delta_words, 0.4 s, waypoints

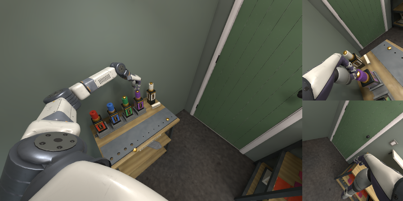R 587 372 -4, 0 100 0, 53 0 85, 96, tips 15 -12 123, 21 106 124, 4 106 125, -13 107 122, -28 104 102. L -106 501 645, 0 100 0, -79 0 -62, 0, tips 15 -40 124, 23 -49 125, 6 -49 125, -10 -41 63, -22 -40 57. Base. Head 32 44. Camera 765, 0 69 72, 100 0 0

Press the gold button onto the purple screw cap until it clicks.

R right 0 L right 22 up 7 near 16 tipaway 0 open 12t500510500i502485502m501486501r500500502l500500501 B500500500
